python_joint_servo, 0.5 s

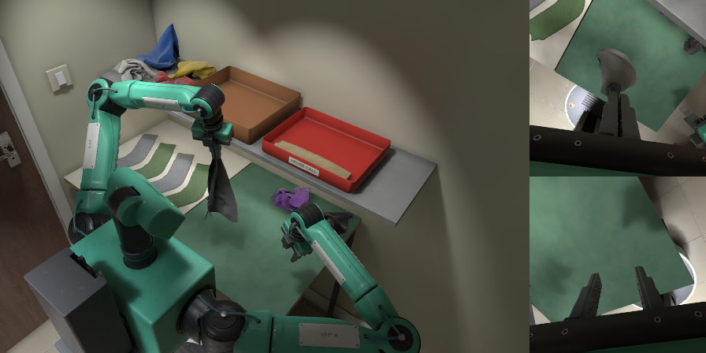R joints 88 59 -71 130 -80 89 -83, 443 -198 949, 8 24 -97, -41 -88 -25, 44. L joints 137 29 -89 104 -54 104 -79, 428 88 1209, 16 7 -98, 39 -92 0, 2. Torso joints 504. Base. Camera -263 -590 1960, 61 44 -66, 60 -80 3
right.servo_j([1.536, 1.023, -1.246, 2.264, -1.398, 1.556, -1.454])
right.gripper.move(0.044)
left.servo_j([2.387, 0.506, -1.551, 1.813, -0.947, 1.812, -1.379])
left.gripper.move(0.002)
torso.move(0.504)
base.move(0.000, 0.000, 0.000)

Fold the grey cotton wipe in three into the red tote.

right.servo_j([1.486, 1.059, -1.206, 2.216, -1.285, 1.435, -1.261])
right.gripper.move(0.041)
left.servo_j([2.416, 0.503, -1.602, 1.797, -0.922, 1.831, -1.162])
left.gripper.move(0.000)
